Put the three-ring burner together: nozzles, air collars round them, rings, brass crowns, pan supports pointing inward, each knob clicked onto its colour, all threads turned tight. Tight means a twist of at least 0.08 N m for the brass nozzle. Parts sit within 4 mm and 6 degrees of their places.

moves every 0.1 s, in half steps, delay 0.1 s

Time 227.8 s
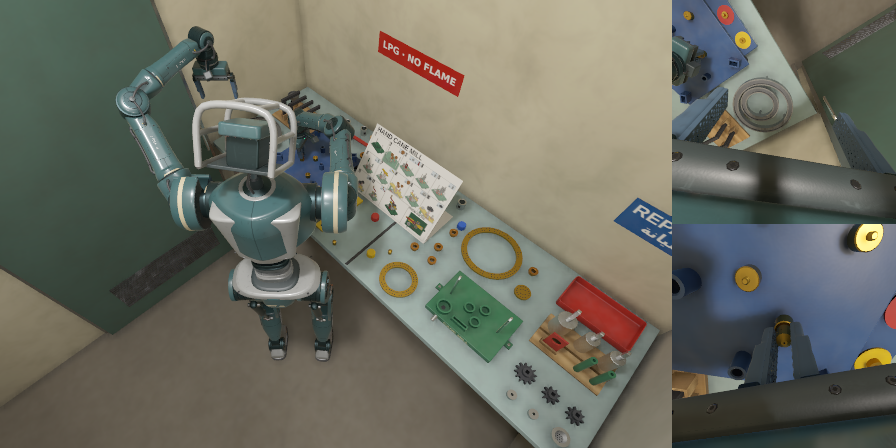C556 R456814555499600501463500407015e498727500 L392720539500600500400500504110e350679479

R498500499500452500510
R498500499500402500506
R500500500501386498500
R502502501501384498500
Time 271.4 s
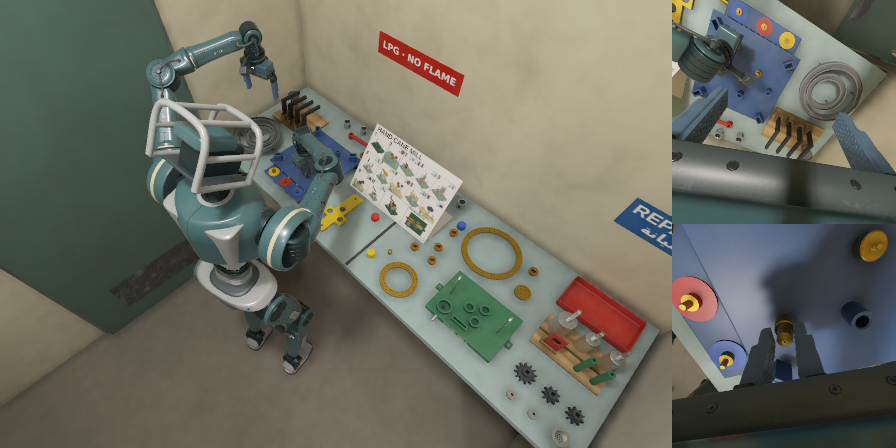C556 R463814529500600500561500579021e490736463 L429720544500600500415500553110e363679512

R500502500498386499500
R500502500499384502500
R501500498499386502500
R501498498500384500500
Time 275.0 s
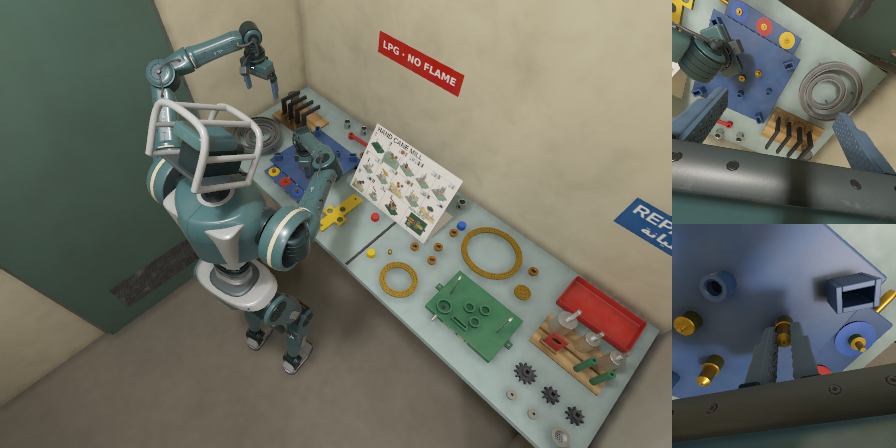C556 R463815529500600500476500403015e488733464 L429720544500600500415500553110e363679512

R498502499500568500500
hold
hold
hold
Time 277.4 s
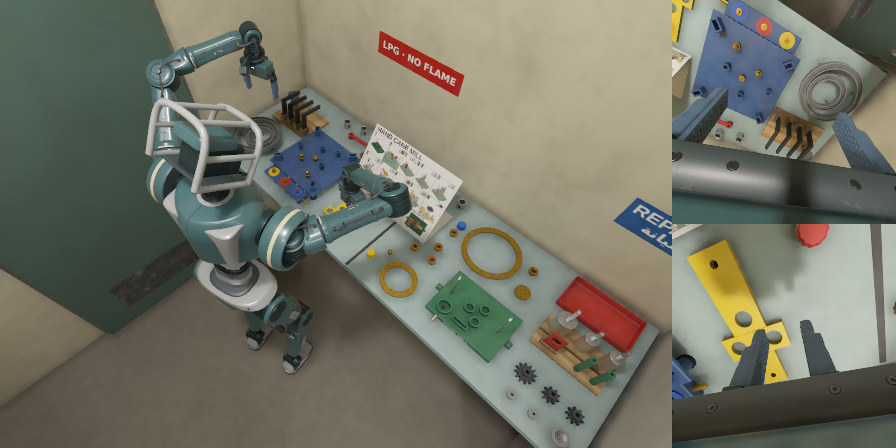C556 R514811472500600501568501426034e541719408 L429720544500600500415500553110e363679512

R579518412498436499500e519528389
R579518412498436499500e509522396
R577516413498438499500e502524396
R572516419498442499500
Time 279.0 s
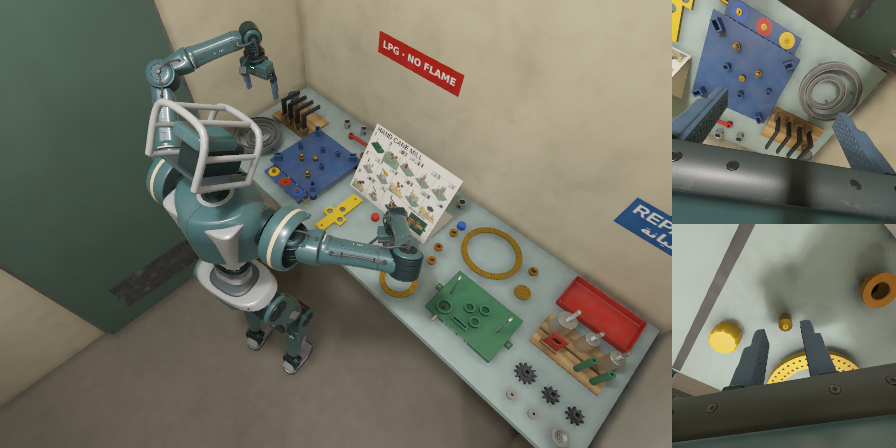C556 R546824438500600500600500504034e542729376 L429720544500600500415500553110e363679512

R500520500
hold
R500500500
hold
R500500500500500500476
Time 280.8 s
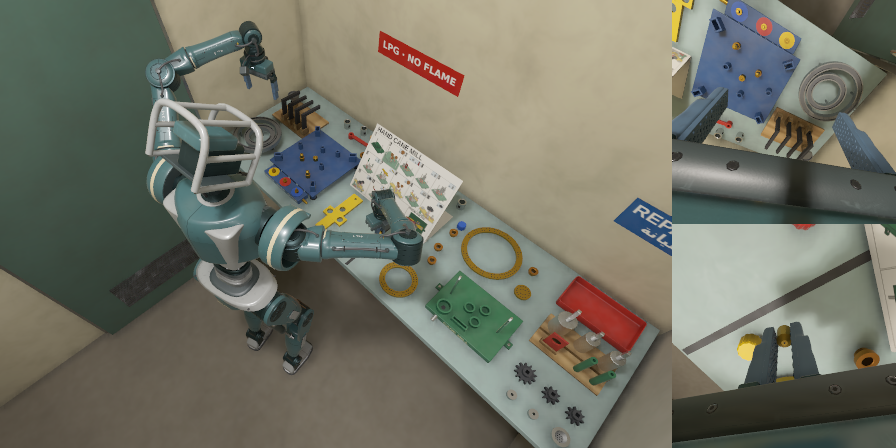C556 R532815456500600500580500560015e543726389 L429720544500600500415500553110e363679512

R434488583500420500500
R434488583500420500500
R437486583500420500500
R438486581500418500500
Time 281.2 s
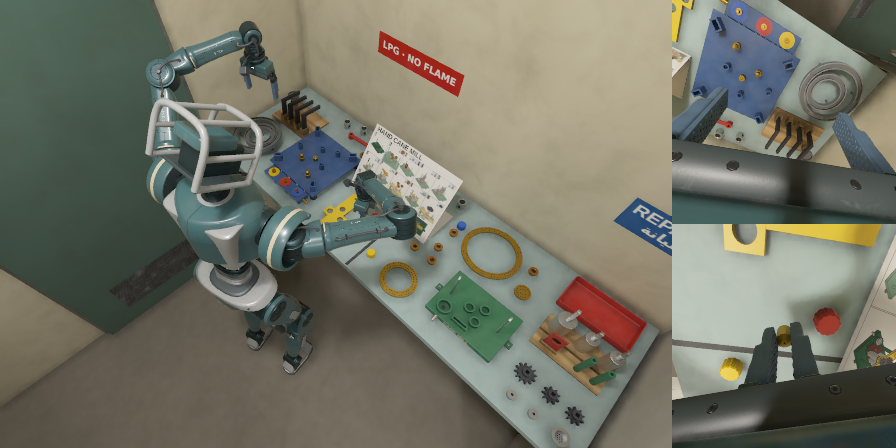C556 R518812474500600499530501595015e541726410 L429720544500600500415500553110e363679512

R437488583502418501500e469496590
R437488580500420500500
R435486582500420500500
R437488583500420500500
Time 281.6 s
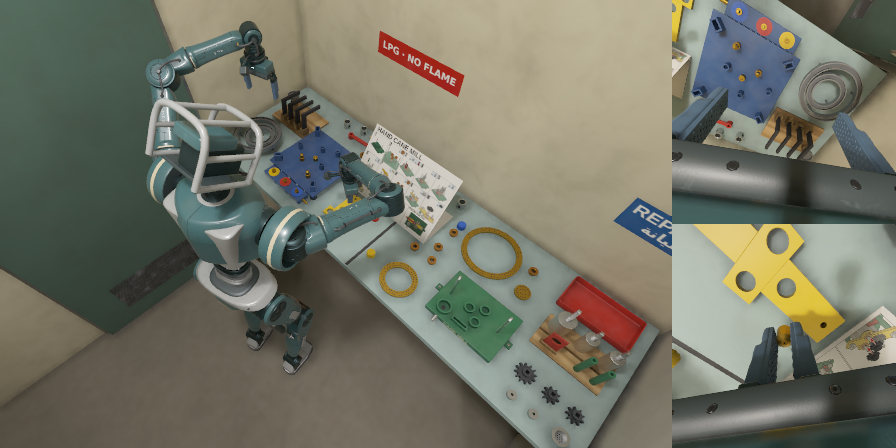C556 R504809493500600499468501595015e532726429 L429720544500600500415500553110e363679512

R437488583500418500500
R434486583500418500500
R435488582502418501500
R441488578502422501500
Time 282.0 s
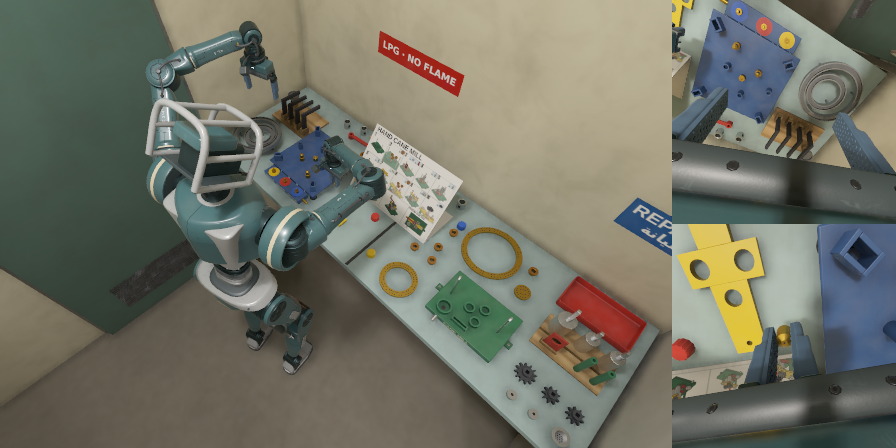C556 R489806511500600499418500558015e519728446 L429720544500600500415500553110e363679512

R445488572500428500500
R452490559501438498500
R462494547501454498500
R481496525500474500500
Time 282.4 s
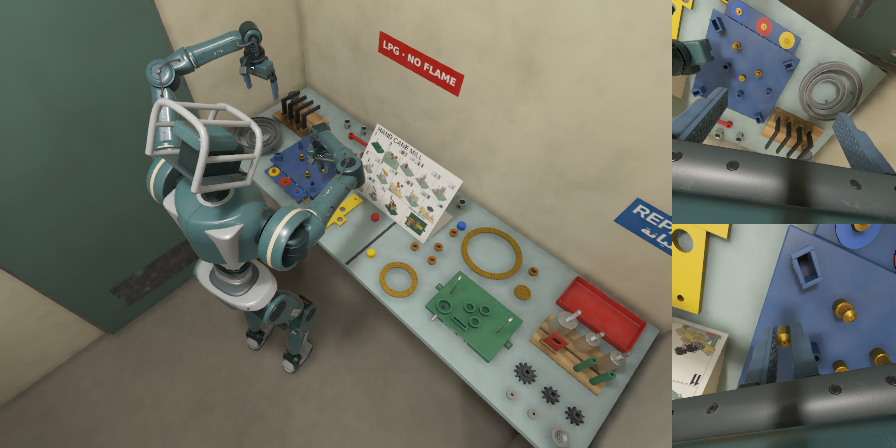C556 R479804525500600499401500515015e504731457 L429720544500600500415500553110e363679512

R494498508
hold
hold
B501499501
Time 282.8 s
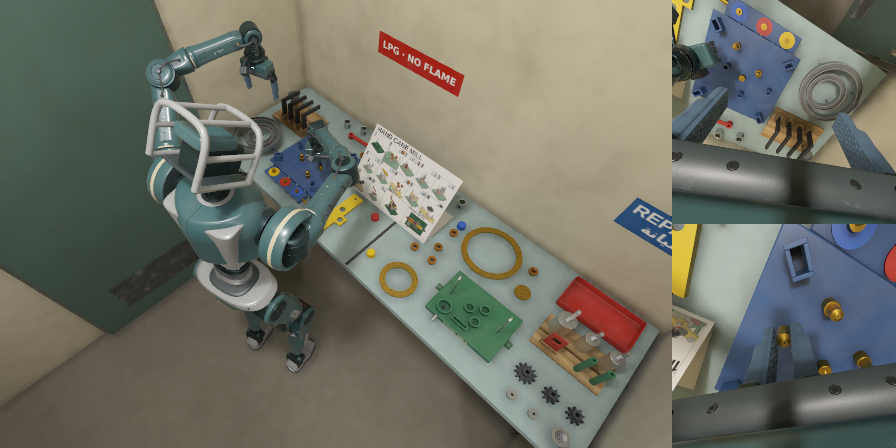C556 R478804526500600499401500511015e503731458 L429720544500600500415500553110e363679512

B506495510
B517489527
B528482544
B535477555
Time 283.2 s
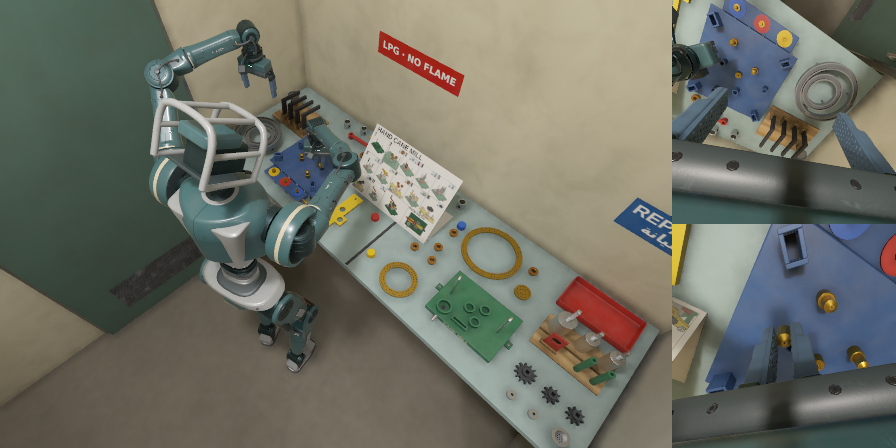C556 R476804534500600499400500504015e506731468 L426720548500600500411500546110e363679511

R503502502 B537475558
B535476554
B528481545
B518488530
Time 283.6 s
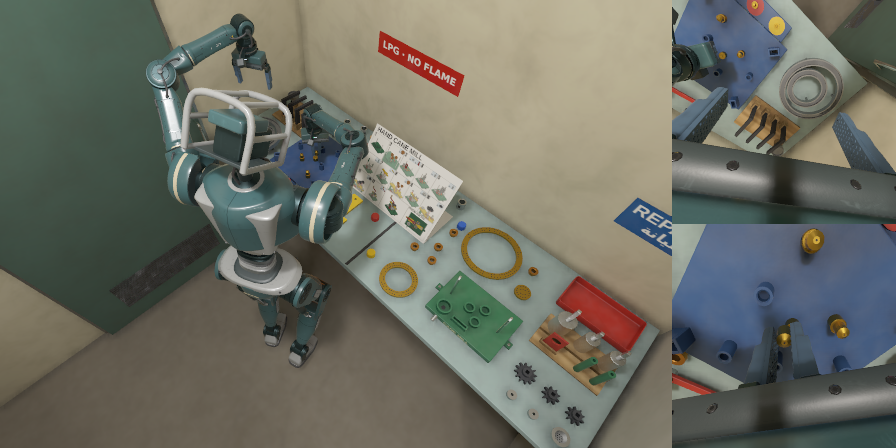C556 R472804552500600499401500487015e512731491 L420720558500600499405500531110e363679510

hold
hold
hold
hold
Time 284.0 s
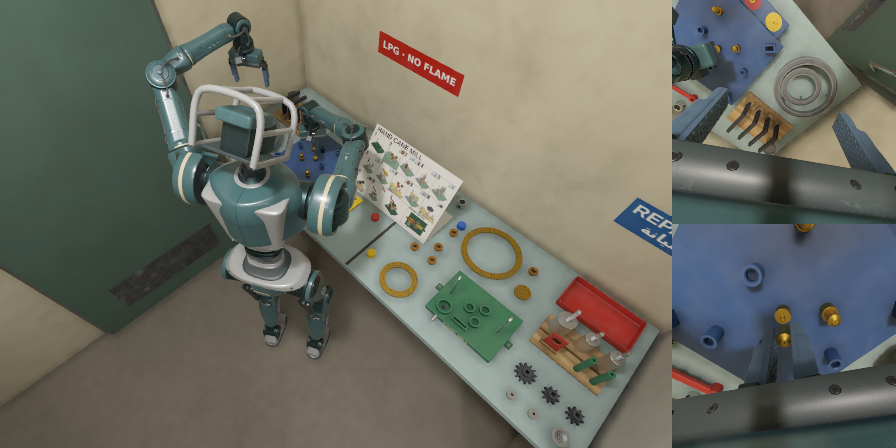C556 R470804553500600499401500485015e512731494 L418720558500600500404500529110e363679510

hold
hold
hold
hold
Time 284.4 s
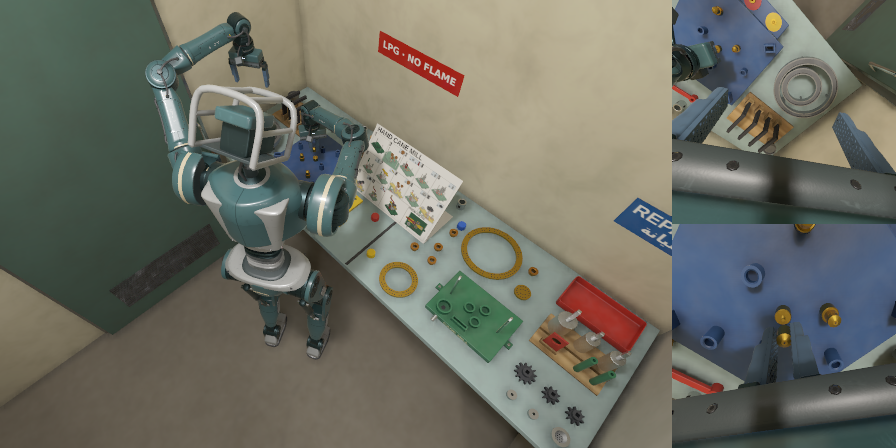C556 R470804553500600499401500486015e512731494 L418720558500600500404500529110e363679510

hold
R500508500
R502516501
R502518501
R502518501
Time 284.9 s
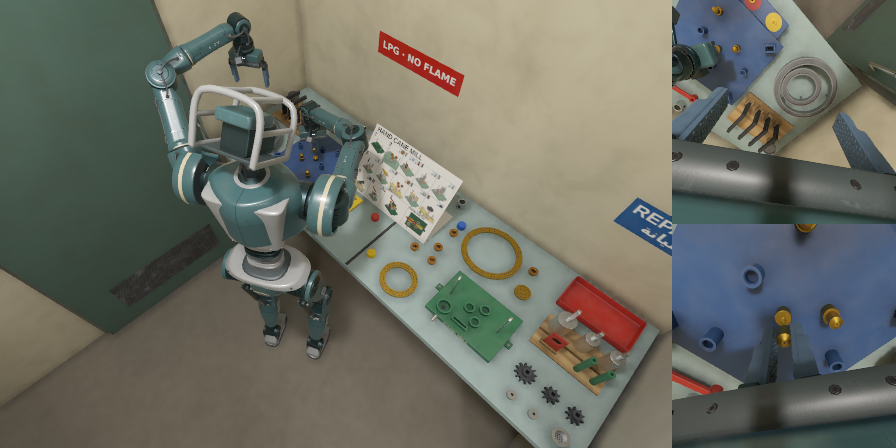C556 R471806554500600499401500486015e511732494 L418720558500600500404500529110e363679510

R500518500
R500518500
R500518500
R502518501
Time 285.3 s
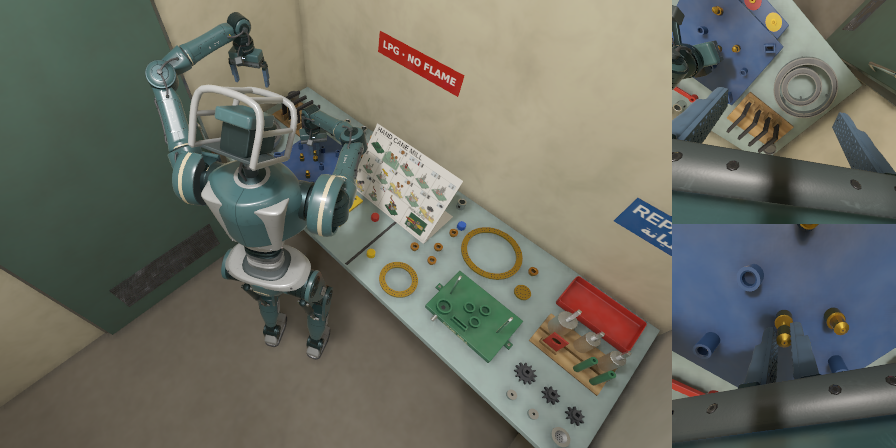C556 R471810554500600499401500486015e510735494 L418720558500600500404500529110e363679510

R502516501
R500512500
R499508502
hold
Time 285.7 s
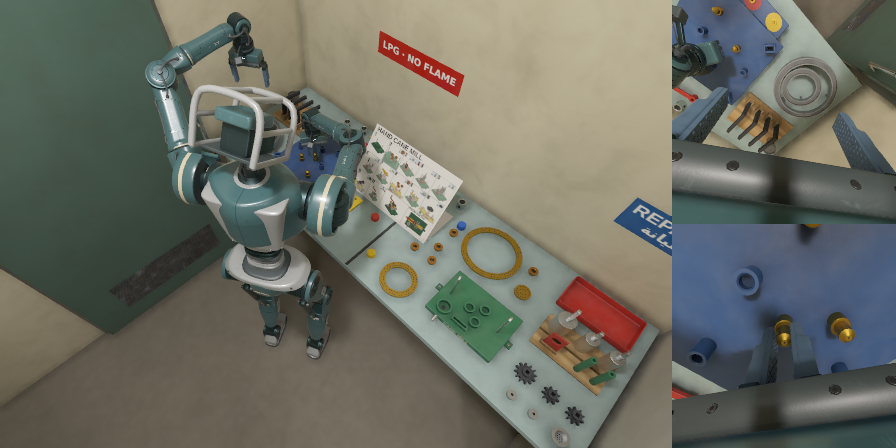C556 R471813554500600499401500485015e510736494 L419720558500600500404500529110e363679510

hold
R499506502502550501500
R499506502502598501500
R499506502500614500500
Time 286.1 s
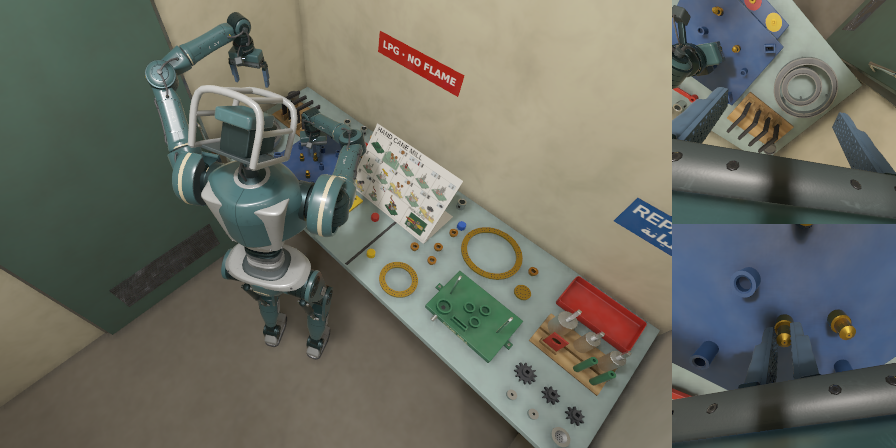C556 R471813554500600500401500511015e510736494 L419720558500600500404500529110e363679510

R499506502500616500500
R499506502500616500500
R500506503500616500500
R500506503501616498500
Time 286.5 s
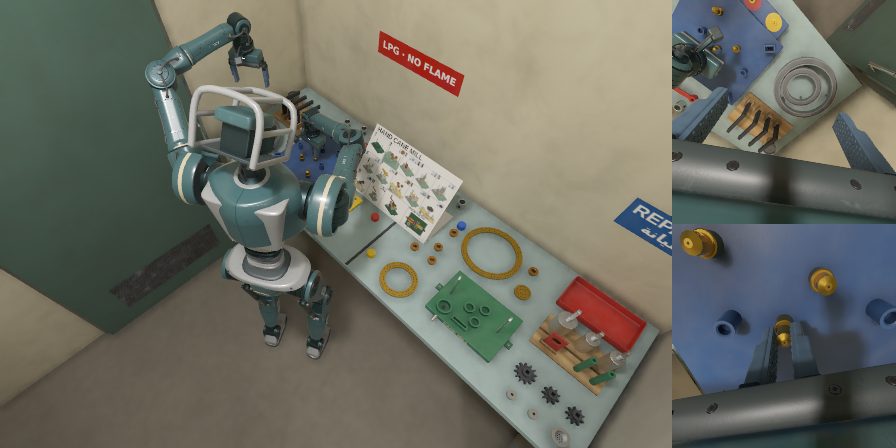C556 R470813554500600499445501583015e509736494 L418720558500600500404500529110e363679510

R500506503501618498500
R502506501500618500500
R502506501500616500500
R502506501501616498500
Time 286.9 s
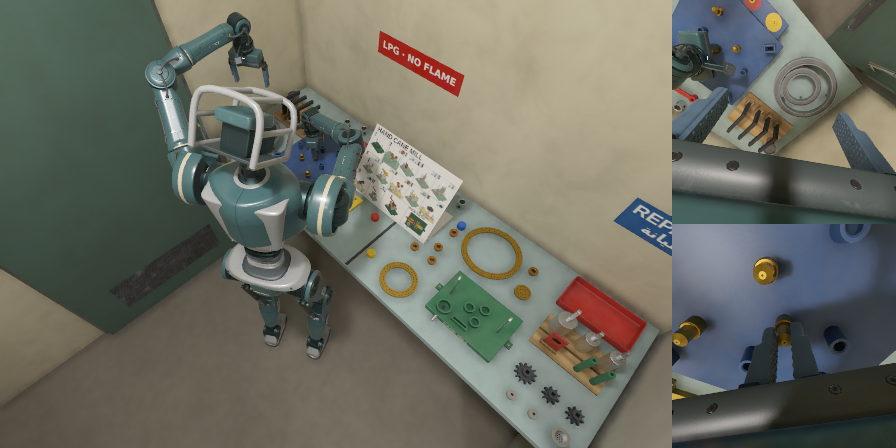C556 R470813554500600499530501596015e509736494 L418720558500600500404500529110e363679510

R502506501501618498500e497492500
R500506500500616500500
R501506498500618500500
R501506498500616500500
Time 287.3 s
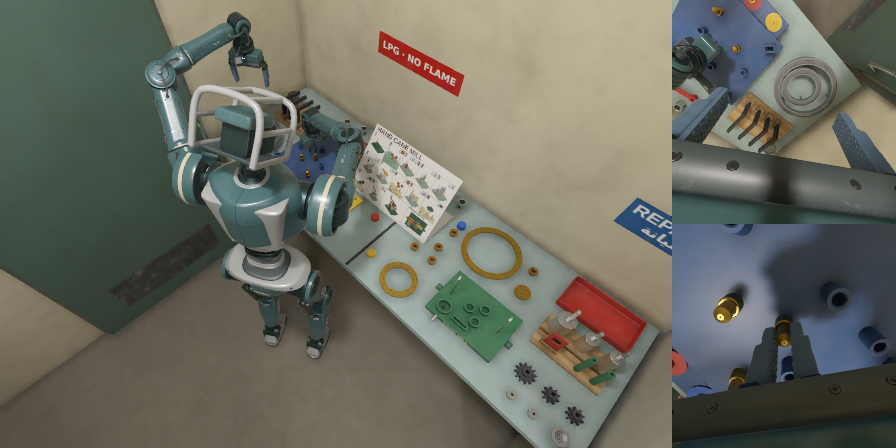C556 R471813555500600500593500538015e509735494 L418720558500600500404500529110e363679510

R501504498500618500500
R501504498500618500500
R500504497500616500500
R500504497500616500500
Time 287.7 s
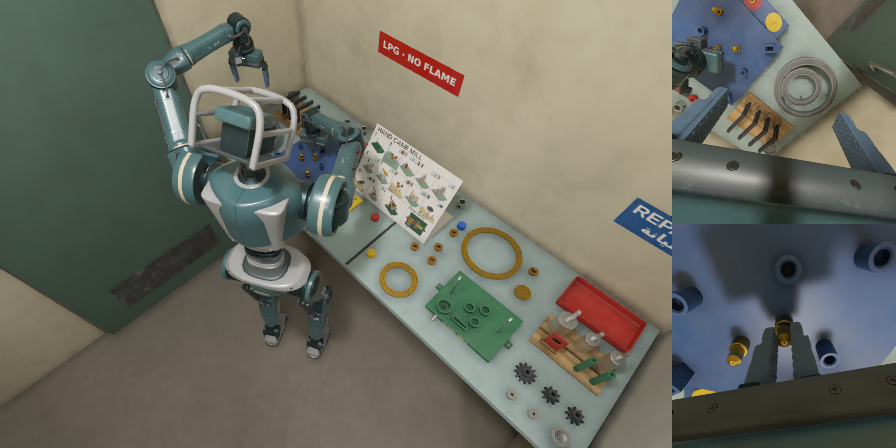C556 R471813555500600500587500451015e509734494 L419720558500600500404500529110e363679510

R498504499500614500500
R498504499500616500500
R498504499500618500500
R498504499500616500500
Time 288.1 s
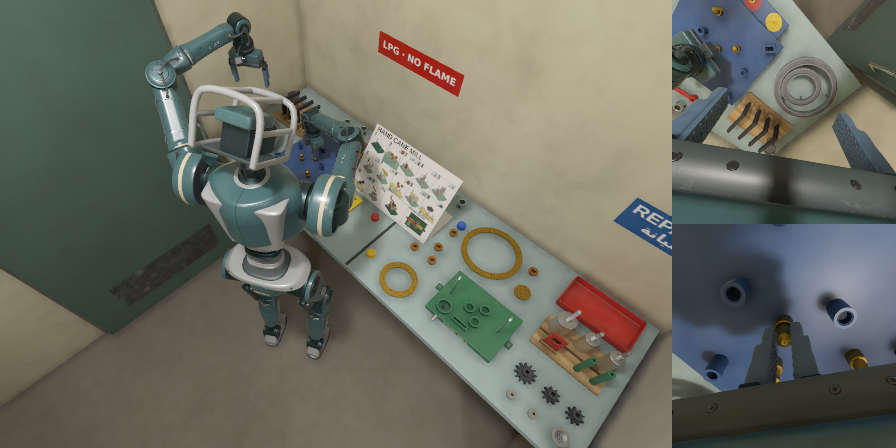C556 R471813554500600500518500402015e509733494 L419720558500600500404500529110e363679510

R498504499500608500500
R497504500500568500500
R497504500500524500500
hold
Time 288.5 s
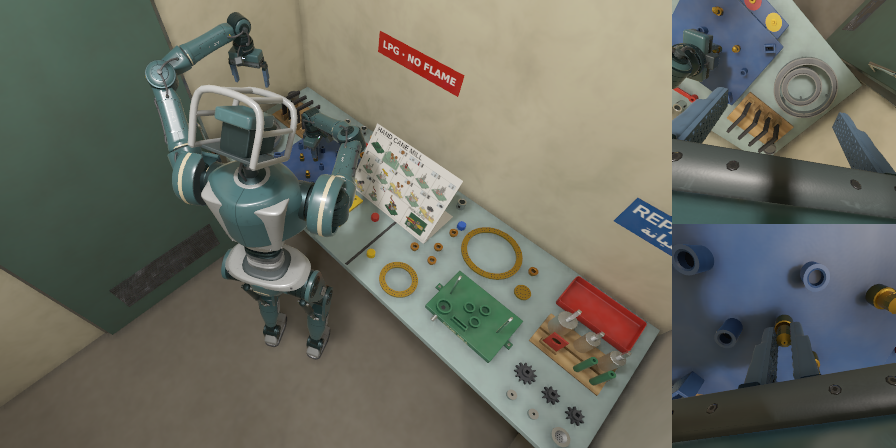C556 R471813554500600499457499410015e509733495 L419720558500600500404500529110e363679510

hold
R500500500
hold
hold
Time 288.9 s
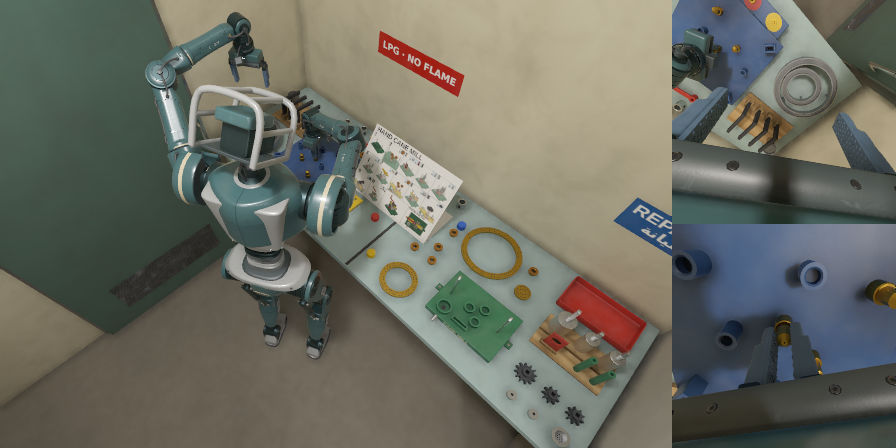C556 R471813554500600499457499410015e509733494 L418720559500600500404500529110e363679510

hold
R499502502500452500510
R497504500500402500506
R497502500500386500500
R499498502500386500500
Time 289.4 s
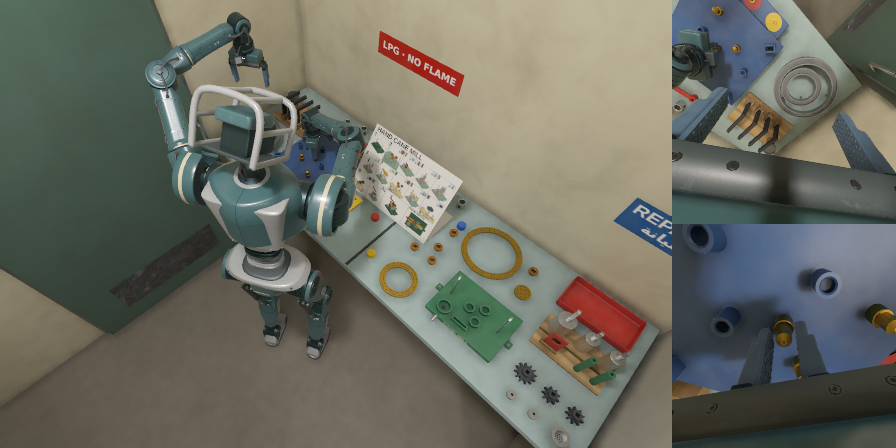C556 R471814554500600499503499400021e509734494 L418720559500600500404500529110e363679510

R500498500500384500500
R500500500500384500500
R500500500499384502500
R500500500499386502500
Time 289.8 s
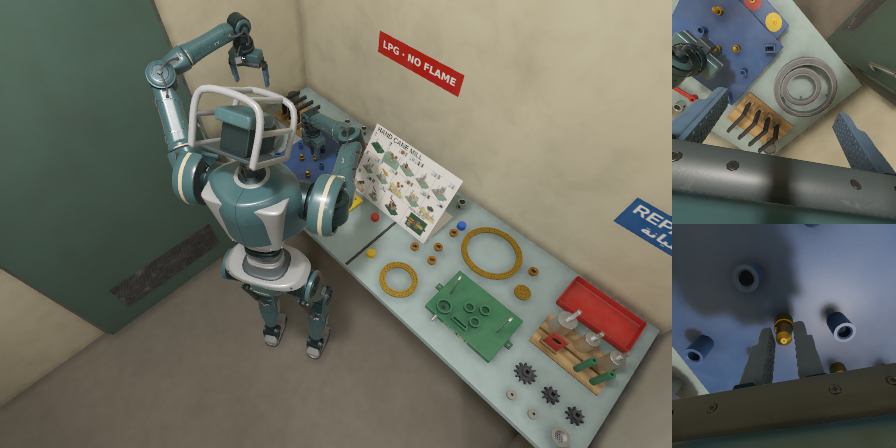C556 R471813554500600500579500439021e509735494 L419720558500600500404500529110e363679510

R500500500500384500500
R500500500500384500500
R500500500500386500500
R500500500500384500500
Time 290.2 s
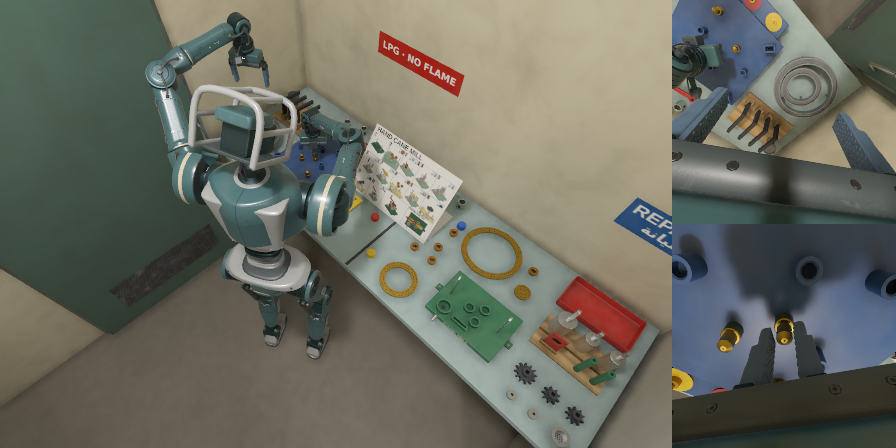C556 R471813554500600499597500522021e509735494 L418720558500600500404500529110e363679510

R500500500500384500500
R500500500500386500500
R500502500500384500500
R500502500500384500500
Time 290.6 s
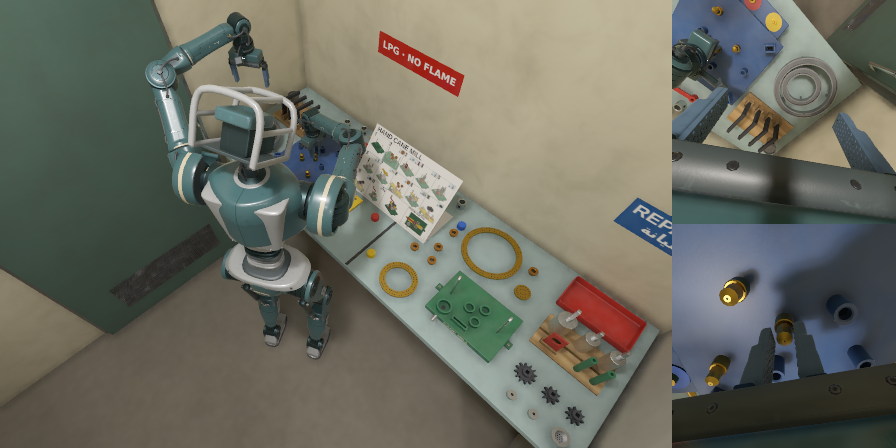C556 R471813554500600500545500589021e510736494 L418720558500600500404500529110e363679510

R500500500499384502500
R500500500497386500500
R500500500500386500500
R500500500500384500500
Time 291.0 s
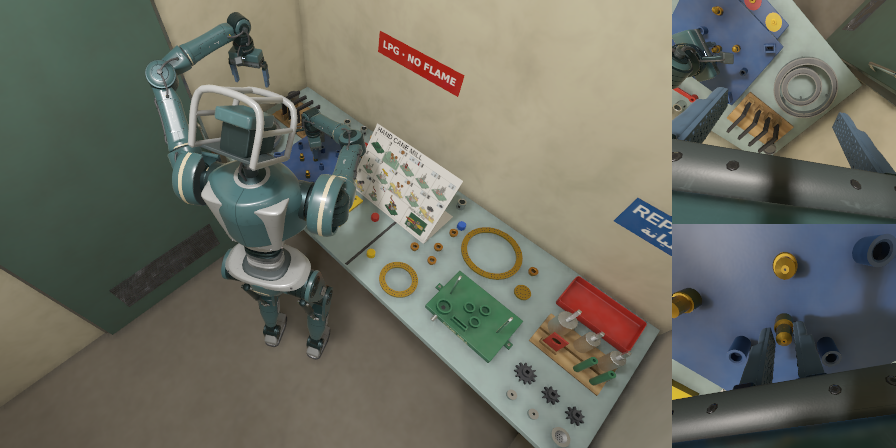C556 R471813554500600499459501591021e510737494 L419720558500600500404500529110e363679510

R500500500500384500500
R500500500500384500500
R502500501500386500500
R500500500500394500500
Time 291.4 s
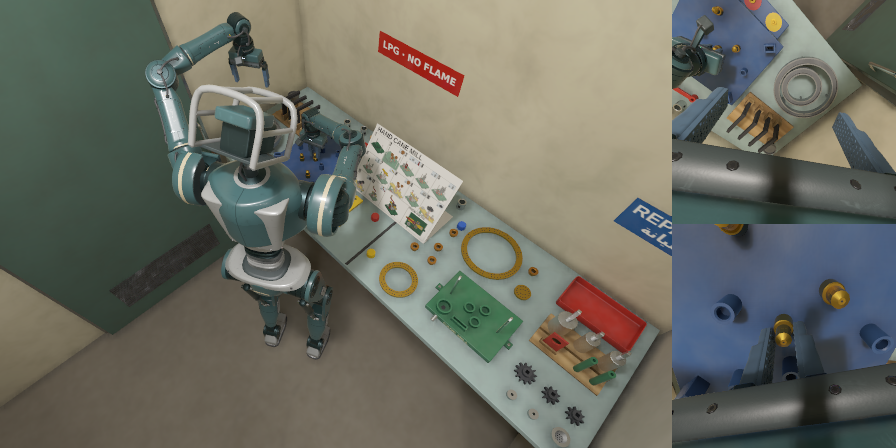C556 R471813554500600500403500525021e510737494 L418720558500600500404500529110e363679510

R500500500500434500500
hold
hold
R500500500500500500500
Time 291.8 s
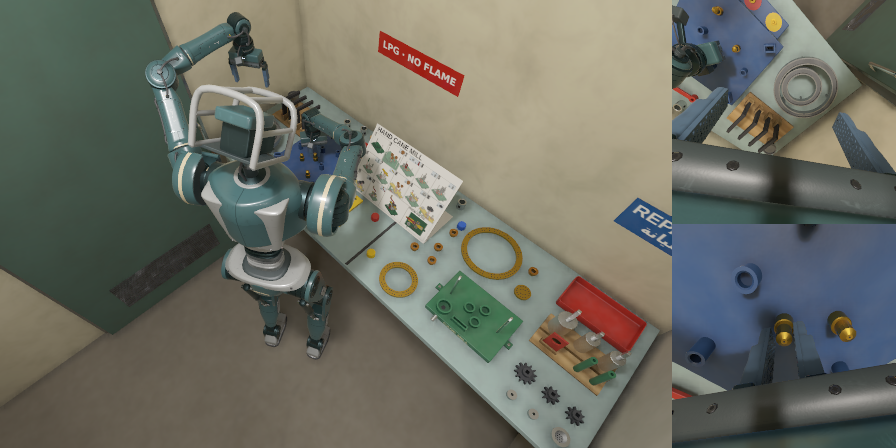C556 R471814554500600500401500486021e510737494 L418720558500600500404500529110e363679510

hold
R498500499500508500489
R498500499500550500500
R500500500500592500500
R500500500500610500500e495492504
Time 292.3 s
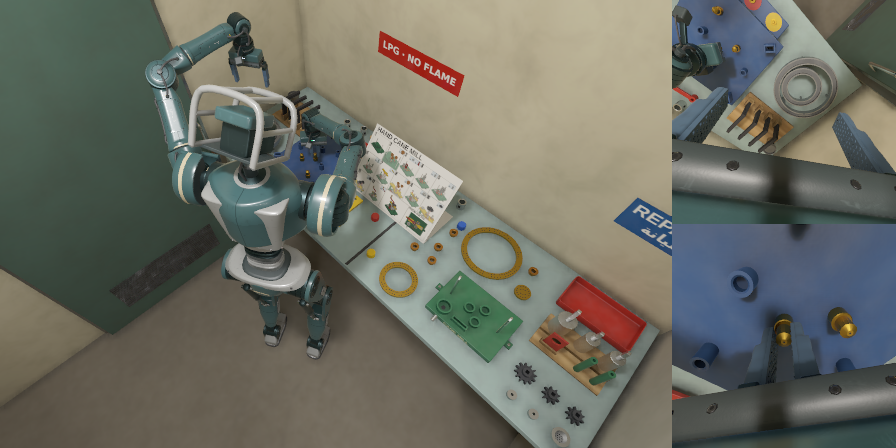C556 R471814554500600500401500512015e510737494 L419720559500600500404500529110e363679510

R500500500500616500500
R500500500500616500500
R500500500500616500500
R500500500500616500500
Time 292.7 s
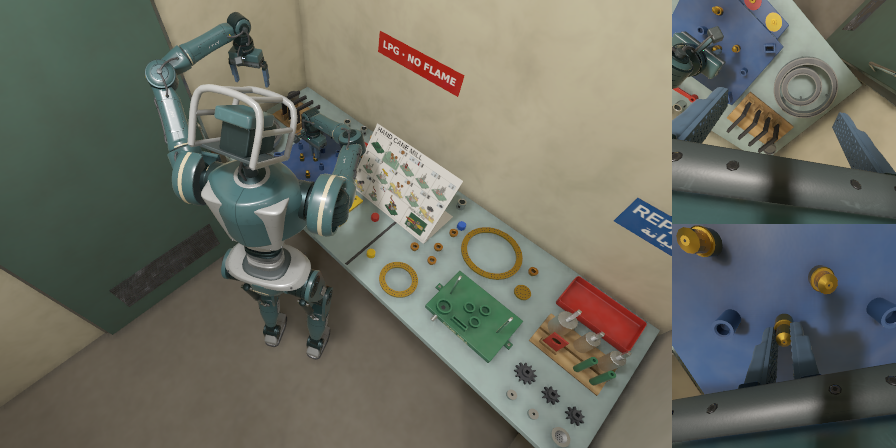C556 R471814554500600499445501584015e509736494 L419720559500600500404500529110e363679510

R498500499500616500500
R498500499501616498500
R498500499501614498500
R498500499500616500500
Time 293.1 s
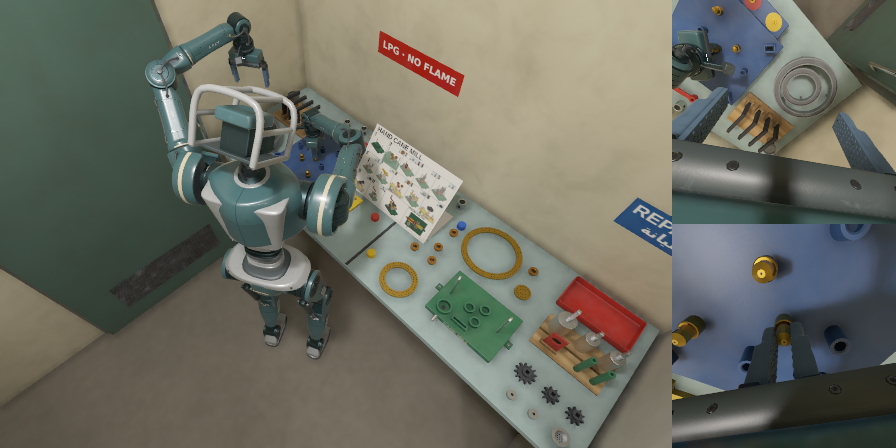C556 R471814554500600500530500595015e509736494 L419720559500600500404500529110e363679510

R498500499500616500500
R498500499500616500500
R498500499500614500500
R498500499500616500500
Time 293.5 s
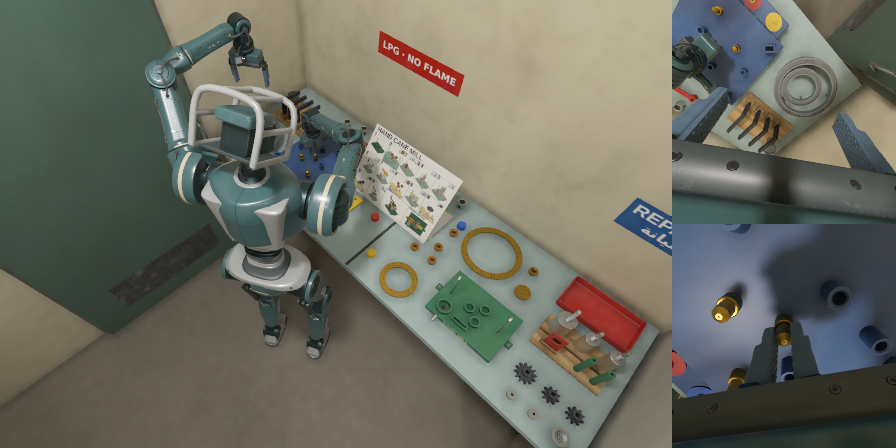C556 R471814554500600499593500537015e509736494 L419720559500600500404500529110e363679510

R498500499501616498500
R498500499501614498500
R498500499500616500500e495490504
R497500500500616500500
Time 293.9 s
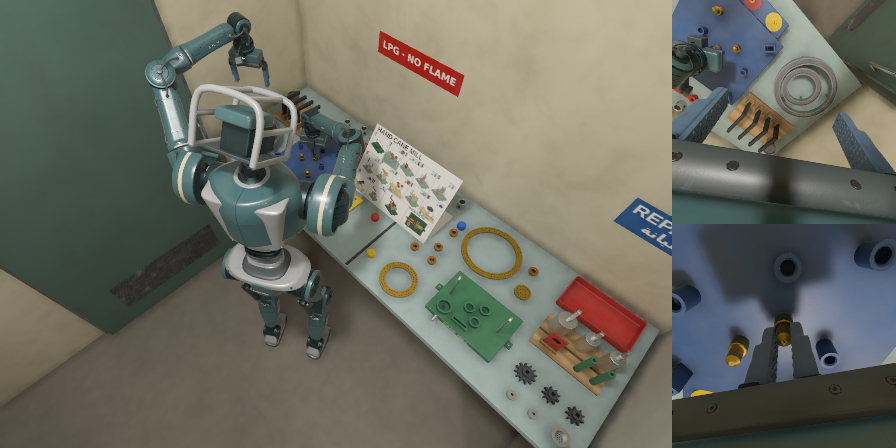C556 R471814554500600500587499451015e509735494 L419720559500600500404500529110e363679510

R497500500500614500500
R497500500502616501500
R497500500500616500500
R497500500500614500500
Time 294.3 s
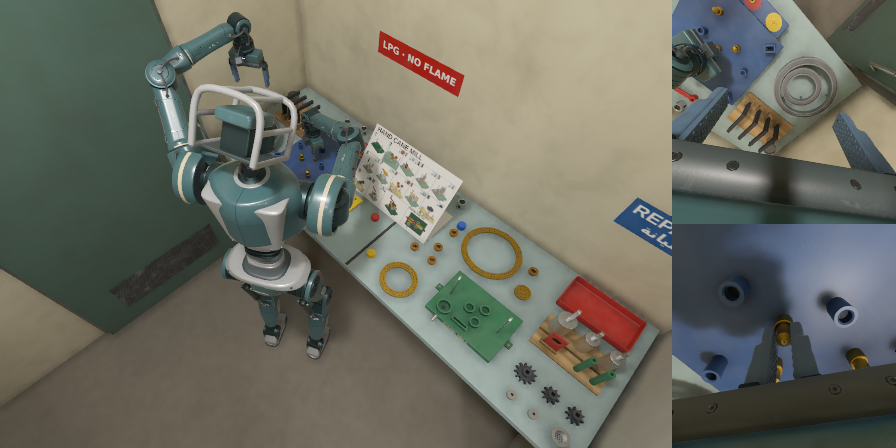C556 R471814554500600499518499402015e508734494 L419720558500600500404500529110e363679510

R497500500502606501500
R497500500502566501500
R497500500500524500500
hold
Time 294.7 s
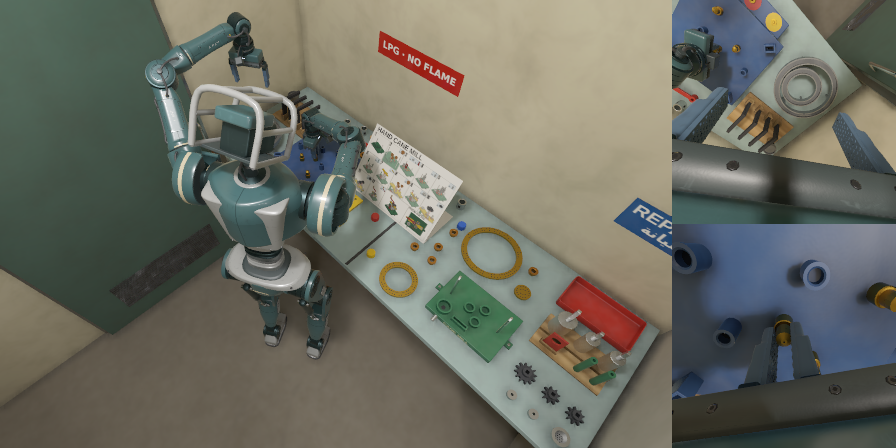C556 R471814554500600499457499410015e508733495 L419720558500600500404500529110e363679510

hold
R497500500500450500510
R497500500500400500506
R497500500500384500500
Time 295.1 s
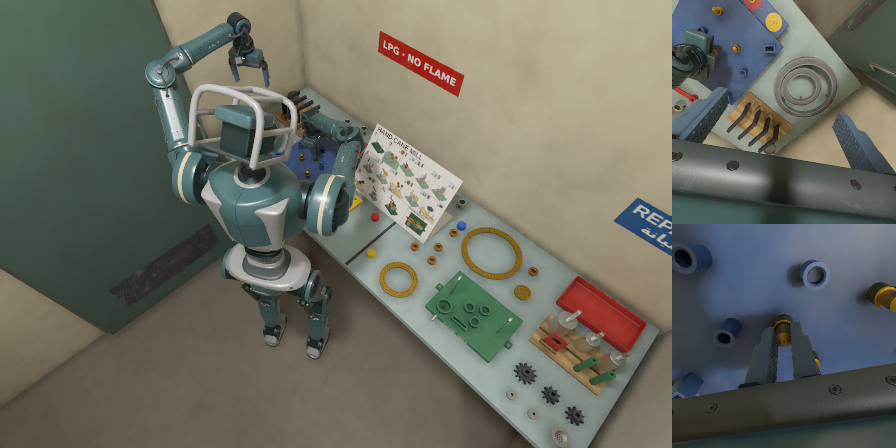C556 R471814554500600499480499402019e508734494 L419720558500600500404500529110e363679510

R500500500500384500500
R503500500499382502500
R503500500499384502500
R500500500500384500500
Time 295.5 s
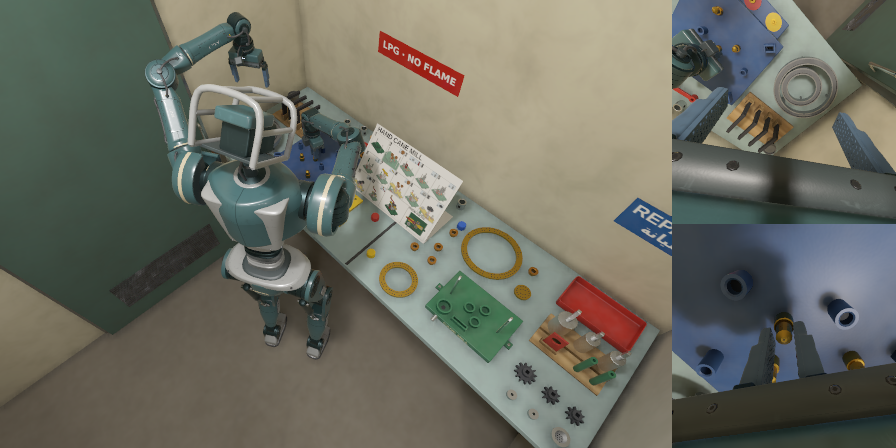C556 R471814554500600499564499423021e509735494 L418720558500600500404500529110e363679510

R500500500500384500500
R500500500500384500500
R502500501500386500500
R500500500500384500500
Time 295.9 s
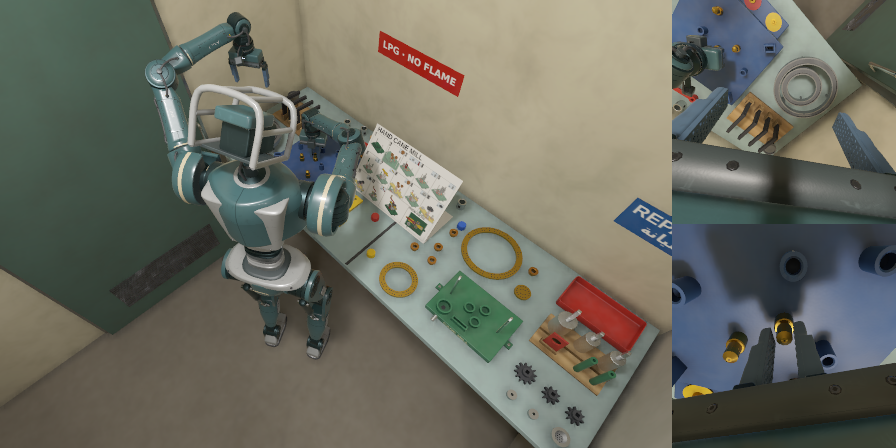C556 R471814554500600499600500501021e509735494 L418720558500600500404500529110e363679510

R500500500500384500500
R500500500499386502500
R500500500499386502500
R500500500500386500500
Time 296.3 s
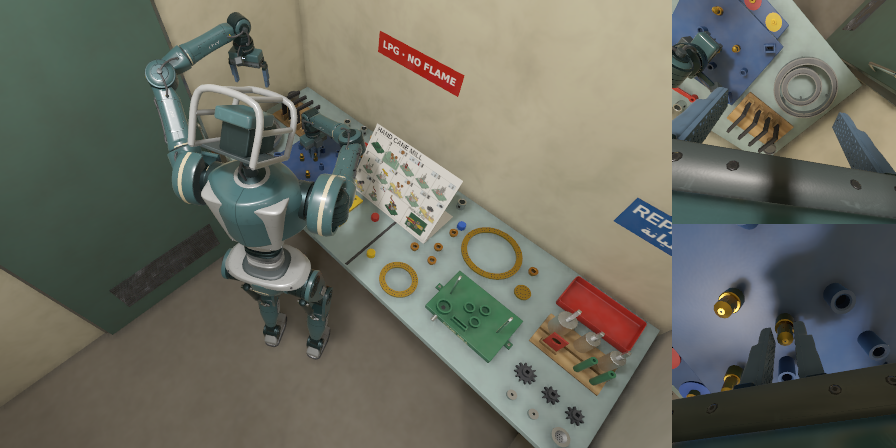C556 R470814554500600499563501578021e509736494 L418720558500600500404500529110e363679510

R500500500500384500500
R500500500500384500500
R500500500500384500500
R500500500500384500500
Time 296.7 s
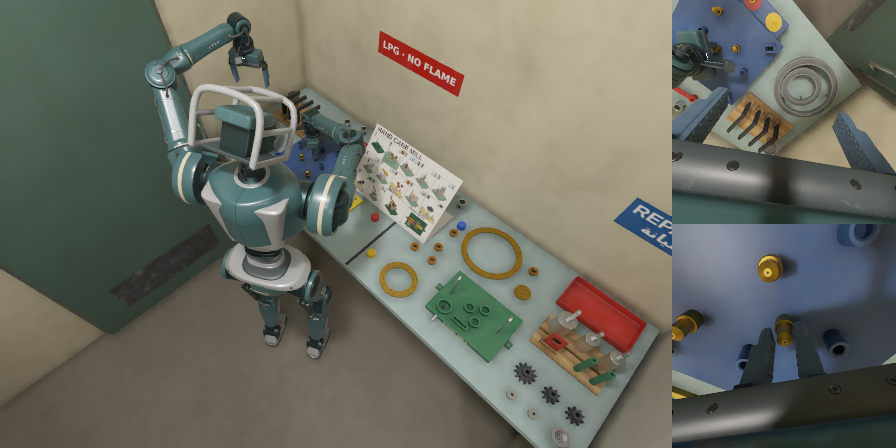C556 R470814554500600500480500598021e510737494 L418720558500600500404500529110e363679510

R500500500500384500500
R500500500498386499500
R500500500498386499500
R500500500499384502500
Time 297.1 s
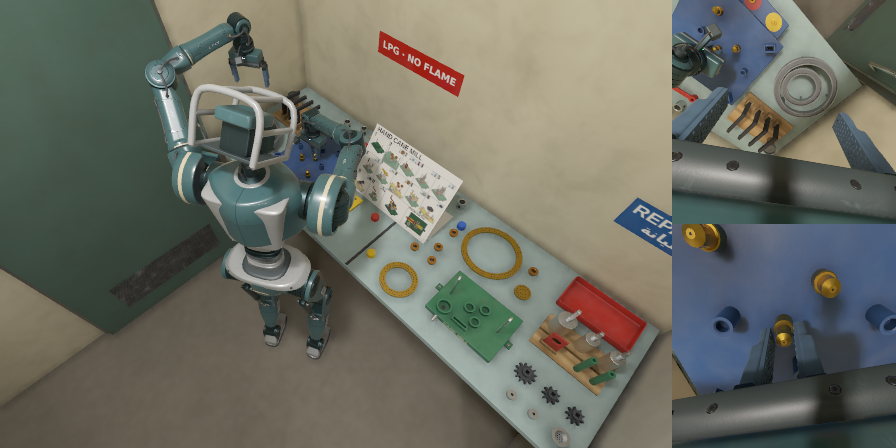C556 R470814554500600499411501546021e509737494 L419720558500600500404500529110e363679510

R502500501499392502500
R500500500500434500500
R498500499500478500500
R500500500
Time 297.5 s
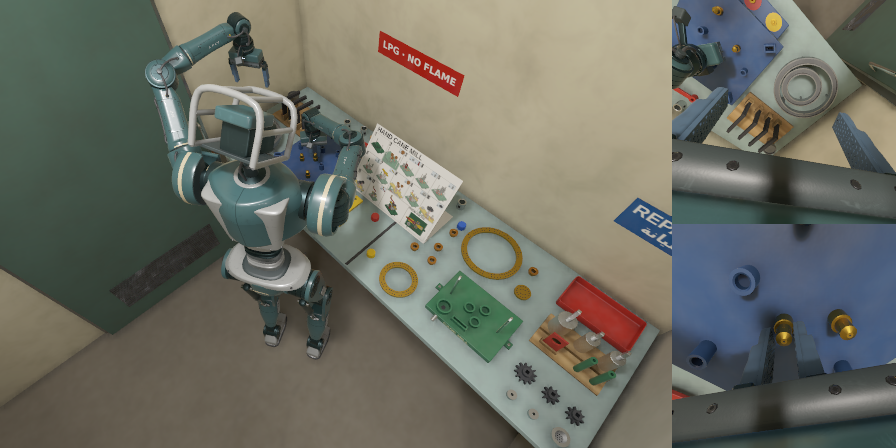C556 R470814554500600499401500486021e510737494 L419720558500600500404500529110e363679510

R502500501500500500500
hold
R500500500500508500489
R500500500500550500500
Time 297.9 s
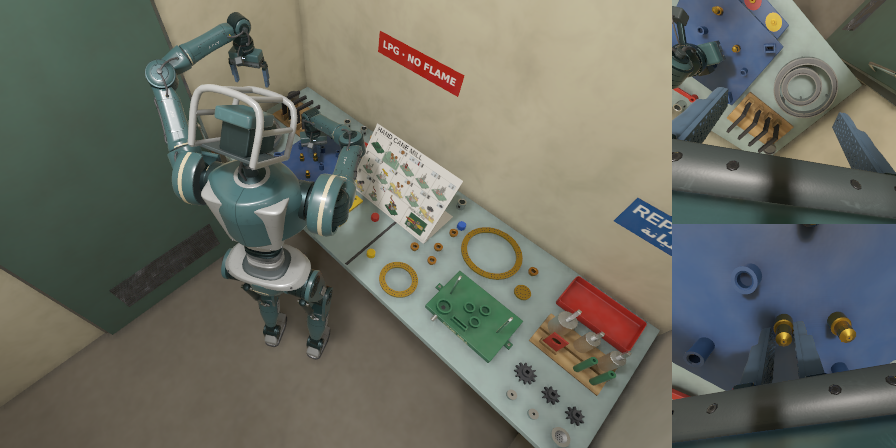C556 R471814554500600499401500486020e510737494 L419720558500600500404500529110e363679510

R498500499500594500500
R497500500500612500500
R497500500501614498500
R498500499501614498500e498492503
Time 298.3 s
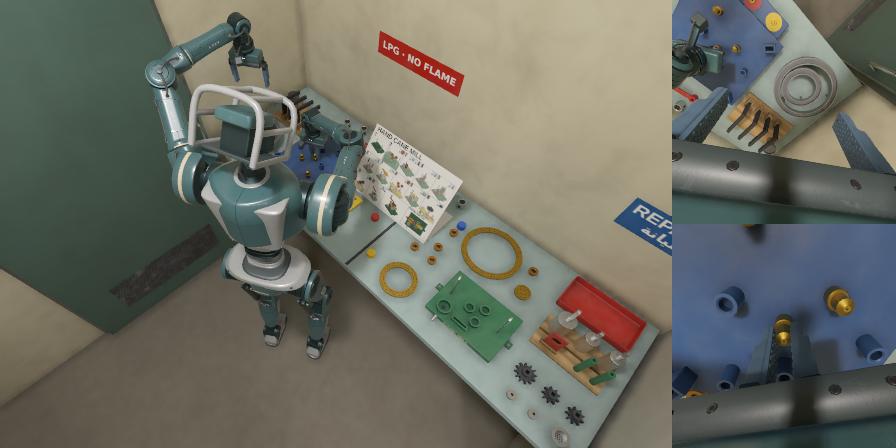C556 R471814554500600499415500553015e509737494 L419720558500600500404500529110e363679510

R498500499500614500500
R498500499500616500500
R497500500500616500500
R497500500500616500500
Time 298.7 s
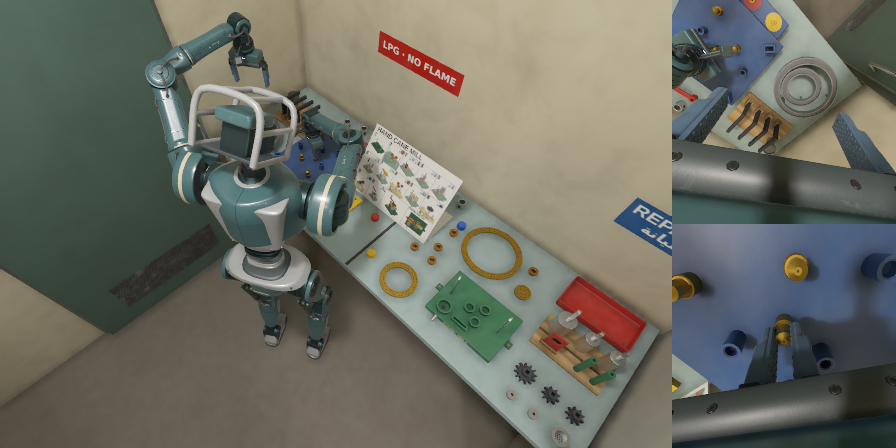C556 R471814554500600499486501599015e509736494 L419720559500600500404500529110e363679510

R499500502503616500500
R500500500501614498500
R500500500500616500500
R498500499500616500500
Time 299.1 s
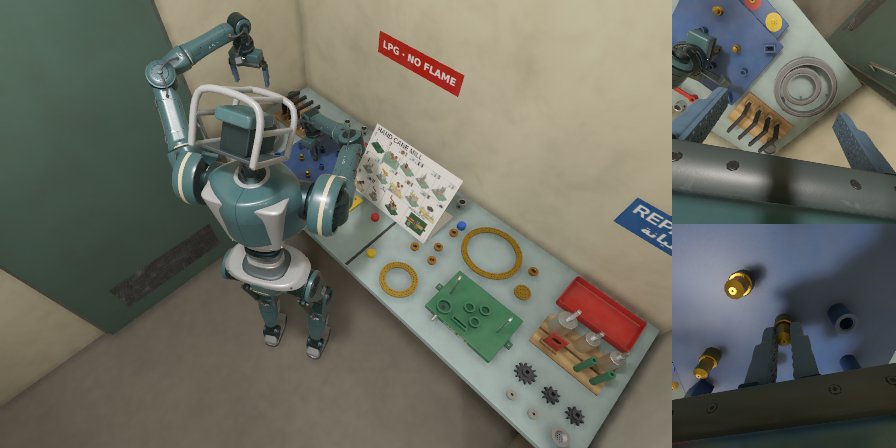C556 R471814554500600499568500574015e509736494 L419720559500600500404500529110e363679510

R497500500501616498500
R497500500501614498500
R498500499502614501500
R498500499502616501500e499490504
